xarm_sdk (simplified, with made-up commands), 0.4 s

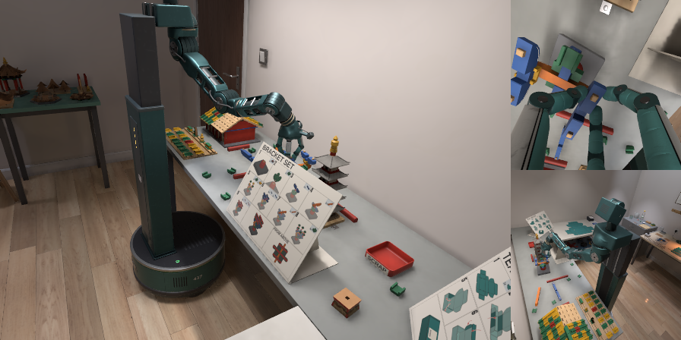R 288 -556 171, 5 -1 -100, -98 21 -5, 22, tips 0 -21 153, 16 9 152, -17 10 152. Base. Camera -503 -1500 729, 50 74 -45, 84 -53 5
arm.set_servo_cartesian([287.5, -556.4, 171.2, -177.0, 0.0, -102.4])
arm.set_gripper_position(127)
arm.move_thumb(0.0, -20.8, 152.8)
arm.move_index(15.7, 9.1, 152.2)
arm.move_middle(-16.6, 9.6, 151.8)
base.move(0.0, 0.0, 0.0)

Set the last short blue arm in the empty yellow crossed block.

arm.set_servo_cartesian([287.7, -556.1, 166.1, -178.3, 0.3, -102.4])
arm.set_gripper_position(43)
arm.move_thumb(0.0, -12.6, 149.6)
arm.move_index(14.7, 4.0, 150.4)
arm.move_middle(-14.9, 4.5, 150.6)
